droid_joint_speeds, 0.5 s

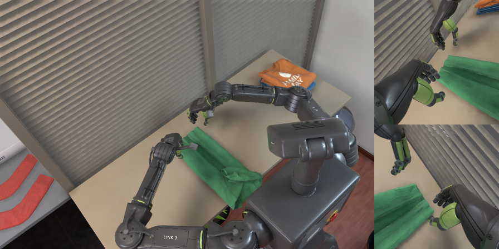R joints 69 30 -63 90 59 -70 25, 577 -71 116, -3 5 -100, 87 49 0, 36, tips 15 22 124, 21 72 125, 4 73 125, -13 73 122, -28 75 110. L joints 77 45 -79 107 68 -54 31, 514 84 124, -1 -16 -99, -82 57 -9, 36, tips 15 -22 124, 21 -72 125, 4 -73 125, -13 -73 122, -28 -76 110. Torso joints 479. Base. Camera -174 439 1290, 52 -31 -79, -63 -77 -12

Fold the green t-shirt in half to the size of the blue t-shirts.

[-0.07, -0.05, 0.01, -0.12, -0.11, 0.06, 0.17, 0.62, 0.000, 0.000, 0.000, 0.000, 0.000, 0.000, 0.000, 0.000, 0.000, 0.000, 0.000, 0.000, 0.000, 0.000, 0.000, -0.01, -0.38, -0.02, -0.53, -0.15, -0.06, 0.19, 0.63, 0.000, 0.000, 0.000, 0.000, 0.000, 0.000, 0.000, 0.000, 0.000, 0.000, 0.000, 0.000, 0.000, 0.000, 0.000, 0.000, 0.000, 0.000, 0.000]
